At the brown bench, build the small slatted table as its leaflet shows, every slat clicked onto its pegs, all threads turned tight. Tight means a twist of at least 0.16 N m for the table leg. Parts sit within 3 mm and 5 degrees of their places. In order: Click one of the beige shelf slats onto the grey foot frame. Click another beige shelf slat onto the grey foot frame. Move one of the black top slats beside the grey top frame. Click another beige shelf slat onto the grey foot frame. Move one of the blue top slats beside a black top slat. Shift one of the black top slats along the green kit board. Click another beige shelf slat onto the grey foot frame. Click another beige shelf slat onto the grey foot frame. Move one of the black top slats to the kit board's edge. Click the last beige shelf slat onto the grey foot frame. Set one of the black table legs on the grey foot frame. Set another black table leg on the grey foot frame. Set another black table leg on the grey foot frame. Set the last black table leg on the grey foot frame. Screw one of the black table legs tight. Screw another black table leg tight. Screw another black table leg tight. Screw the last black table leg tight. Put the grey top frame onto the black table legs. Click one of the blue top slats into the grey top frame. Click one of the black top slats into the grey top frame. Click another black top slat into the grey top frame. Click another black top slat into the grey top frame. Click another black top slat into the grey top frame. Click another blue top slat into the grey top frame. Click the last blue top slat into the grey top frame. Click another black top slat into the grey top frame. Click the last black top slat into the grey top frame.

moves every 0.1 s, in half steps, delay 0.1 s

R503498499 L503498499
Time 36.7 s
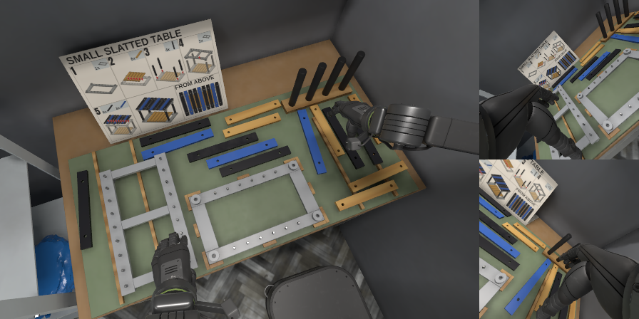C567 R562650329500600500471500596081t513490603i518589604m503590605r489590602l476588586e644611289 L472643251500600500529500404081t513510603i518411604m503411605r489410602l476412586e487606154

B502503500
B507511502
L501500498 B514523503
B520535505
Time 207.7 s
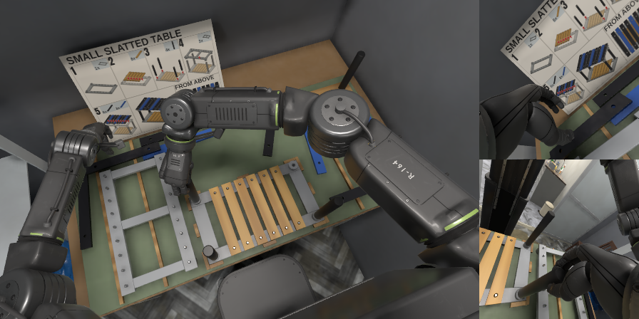C567 R466660298498600499475498403017t513523605i520554605m506551606r492536547l482535543e541603304 L407677332500600500534500406038t513486604i520435605m506436605r491466555l481466549e418620235

R509498493502518494500
R511498493501520496500
R508498495503522499500t505520494m499491496
R508498496502550501500
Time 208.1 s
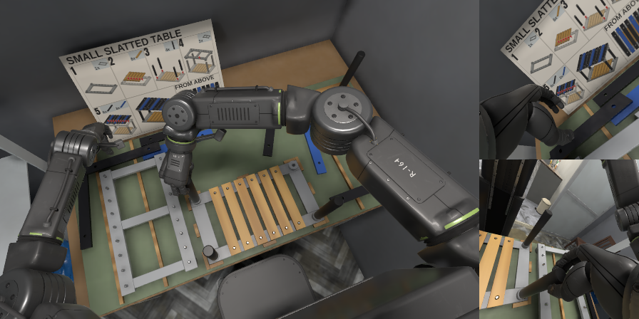C567 R467660297500600500468500405017t511522605i520553605m506551606r492536547l482535543e543602305 L407677332500600500534500406038t513486604i520435605m506436605r491466555l481466549e418620235

R507498498503588499500
R507498498500618500500
R505498498499628502500e562426529 Le502502505
R506498496499614504500
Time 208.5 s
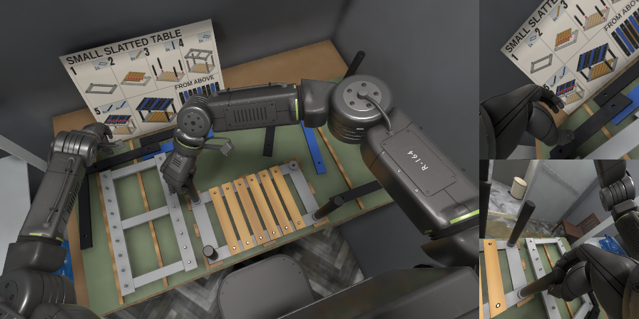C567 R467661298501600502434502425017t511522605i520553605m505551606r492536547l482535543e552599310 L407677332500600500534500406038t513486604i520435605m506436605r491466555l481466549e418620235

R506498496499594504500
R504498495499578504500e466378471
R504498495499570502500t507520494e440372448
R506498494498564499500e441396447
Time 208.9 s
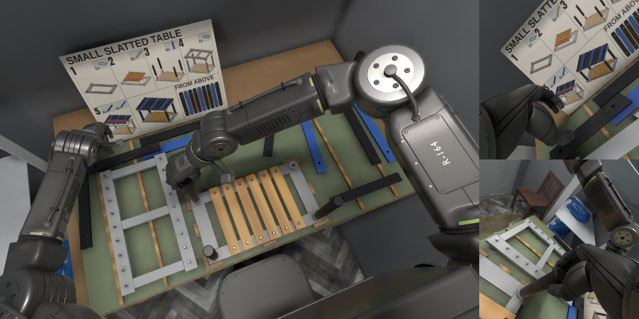C567 R467661298500600501403501475017t511522605i520553605m505551606r492536547l482535543e554582311 L407677332500600500534500406038t513486604i520435605m506436605r491466555l481466549e417620235

R506498494498558499500e473458475
R505498493498554499500e509518510
R505498493499554502500e526556529
R505498493501556503500e527572531
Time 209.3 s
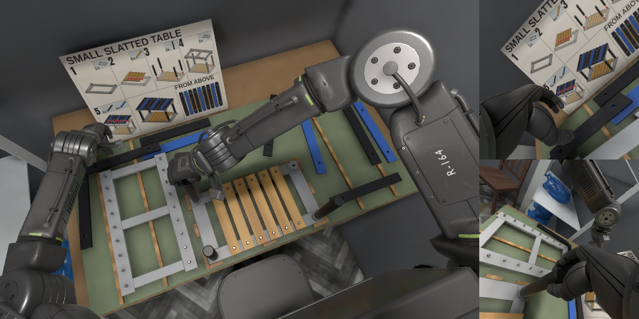C567 R467661298501600500400501509017t513522605i520553605m505551606r492536547l482535543e549571306 L406677332500600500534500406038t513486604i520435605m506436605r491466555l481466549e418620235

R504498495501578503500e508574520
R504498495499604502500
R502498494501624503500e455568488
R502498494501632503500t503520493e445590482
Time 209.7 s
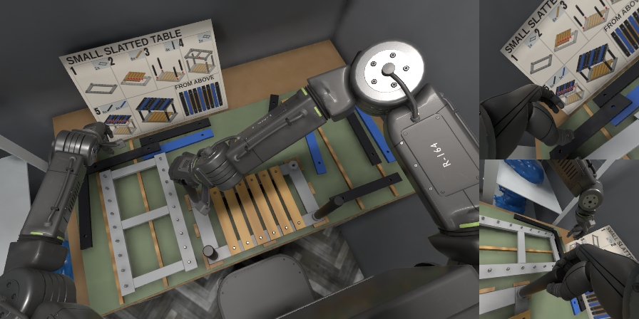C567 R467661298501600500412501548017t514523605i520554605m505551606r492536547l482535543e551582310 L407677332500600500534500406038t513486604i520435605m506436605r491466555l481466549e417620235

R502498494502636501500e418540457
R503498497500632500500e395476432
R501498496502598501500e408442432
R501496498502556501500
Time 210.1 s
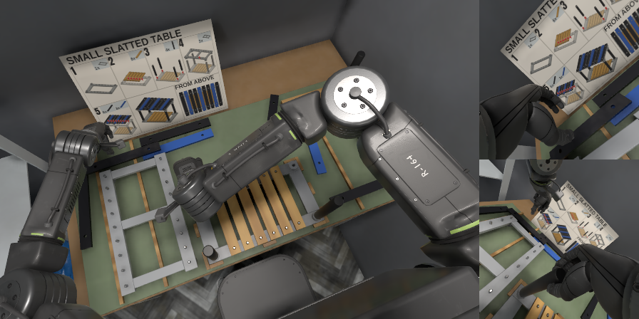C567 R468661298500600499469501595017t513523605i520554605m505551606r492536547l482535543e540588304 L407677332500600500534500406038t513486604i520435605m506436605r491466555l481466549e417621235

R501496498502522501500
hold
hold
hold
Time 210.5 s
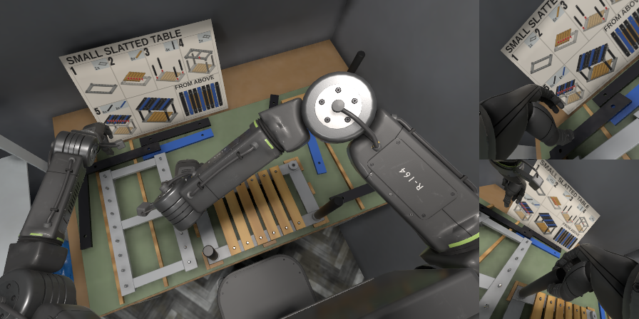C567 R468661298500600500493500600017t513523605i520554605m505551606r492536547l482535543e533583299 L407677332500600500534500406038t513486604i520435605m506436605r491466555l481466549e418620235

Rt502511497i499494498m500495498
R501490498t500501500i500499500m500499500
R501472498t500499500i500501500m500501500e501478496
R504450499t500499500i500502500m500502500e508458496
R524442515500498500500t500499500i500502500m500502500e529456513
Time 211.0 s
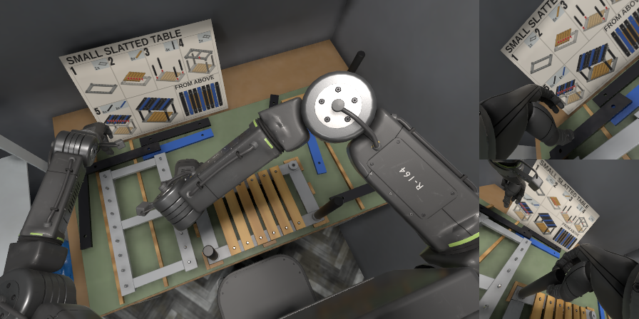C567 R468660298500600500493500600021t513520605i520555606m505552606r492536547l482535543e533582299 L407677332500600500534500406038t513486604i520435605m506436605r491466555l481466549e418620235

R550448537500496500500t500498500i500503500m500502500e558464534
R584468567500492500500t500494499i500507500m500510499r500500501l500500501e596482558
R610484589500488500500t500489499i500512500m500515499r500498505l500498504e612462554
R627496601500488500500i500511500m500513500r500499504l500499503e622450544
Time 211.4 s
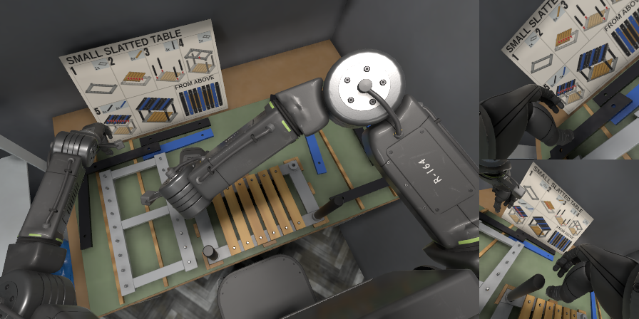C567 R473651303500600500491500600028t512518605i520559605m505557606r492536547l482535543e541575303 L407677332500600500534500406038t513486604i520435605m506436605r491466555l481466549e418620235

R633498603500486500500t500495500m500507500r500498505l501499505e630450534
R635498602500488500500r500499504e638468531
R633498602501486498500r500499503l501499503e646482525
R635500604501488498500e656510522
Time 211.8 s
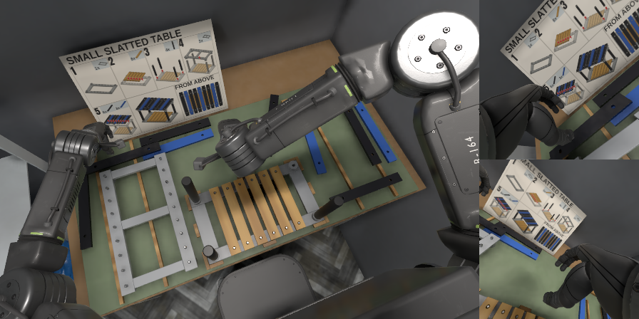C567 R494651320499600500483500599048t512509604i520569605m505569606r492534553l482533548e563568310 L407677332500600500534500406038t513486604i520435605m506436605r491466555l481466549e418620235

R635500604500486500500r500500501l500500501e662540516
R634502606500488500500e664552506
R634500606500488500500e660558492
R635500604501488498500e642550479
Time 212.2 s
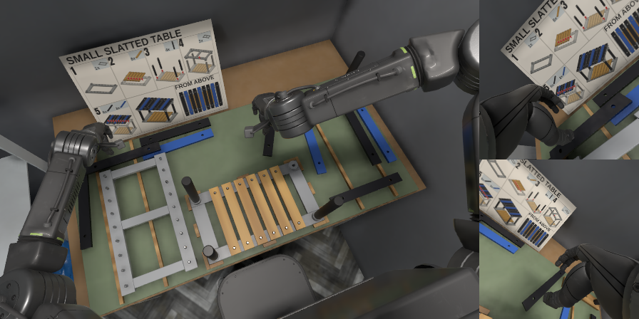C567 R516651338500600500475500597048t512509604i520570605m505569605r492534555l482533550e590571313 L407677332500600500534500406038t513486604i520435605m506436605r491466555l481466549e417620235

R635500604501486498500e628550470
R635500604501486498500e606542466
R634500606502486501500e587530466
R632498605502486501500e566526471
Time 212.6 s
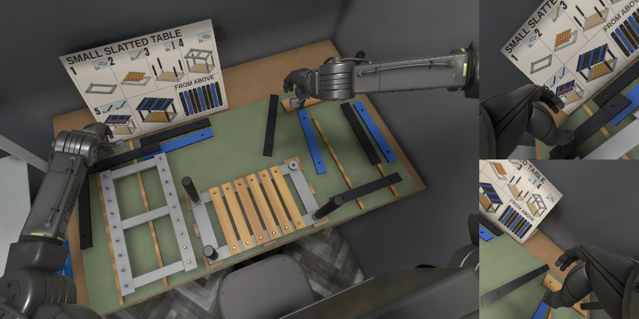C567 R538651355500600499468501595048t512509604i520570605m505569605r492534555l482533550e612580309 L407677332500600500534500406038t513486604i520435605m506436605r491466555l481466549e417620235

R632500605502488501500e551532476
R633500603503488499500e537528481
R633498603503486499500e520528490
R632498605503486499500
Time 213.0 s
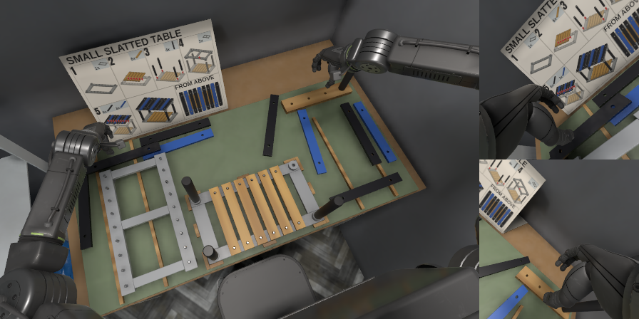C567 R560651373500600499461501592048t512509604i520570605m505569605r492534555l482533550e623584304 L407677332500600500534500406038t513486604i520435605m506436605r491466555l481466549e418620235

R630498605503486499500
R625498601503488499500
R614500590503488499500
R586508567502490501500
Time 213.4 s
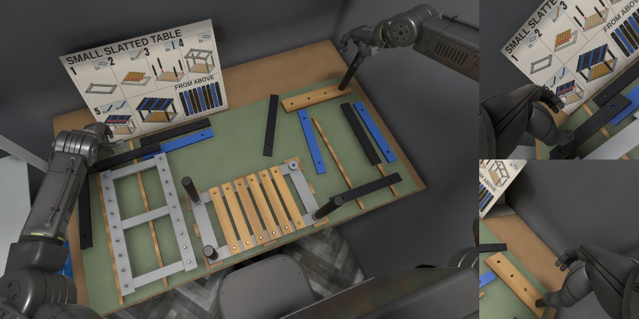C567 R582651391500600500454500589048t512509604i520570605m505569605r492534555l482533550e623590304 L407677332500600500534500406038t513486604i520435605m506436605r491466555l481466549e417620235

R557518542
R527518518501496498500
hold
hold
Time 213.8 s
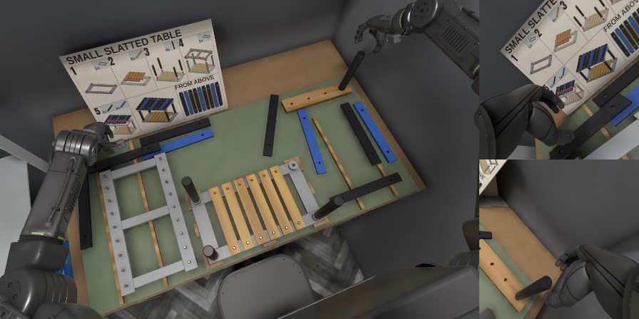C567 R594653401499600500451500587048t512509604i520570605m505569605r492534555l482533550e616597308 L407677332500600500534500406038t513486604i520435605m506436605r491466555l481466549e417620235

hold
hold
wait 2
R495498496
R494496494
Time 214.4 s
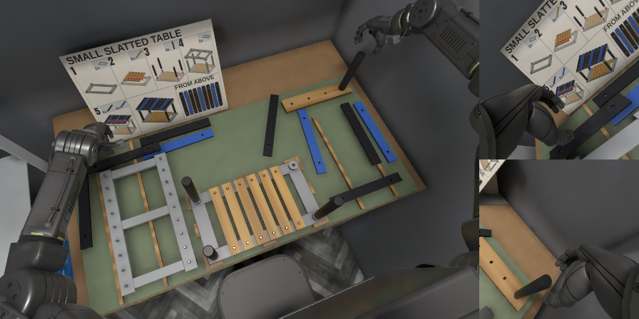C567 R594654401500600500450500587048t512509604i520570605m505569605r492534555l482533550e615597309 L407677332500600500534500406038t513486604i520435605m506436605r491466555l481466549e417620235

hold
hold
hold
hold
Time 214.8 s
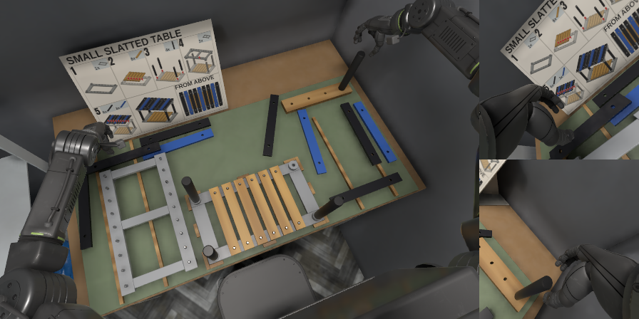C567 R593654401501600500450500587048t512509604i520570605m505569605r492534555l482533550e615597309 L407677332500600500534500406038t513486604i520435605m506436605r491466555l481466549e417620235

R499508496499500502500t500505500i500495500m500495500
R499516497
R499528497t500505500i500495500m500495500
R499534497t500504500i500495500m500494500
R499538496t500504500i500495500m500495500
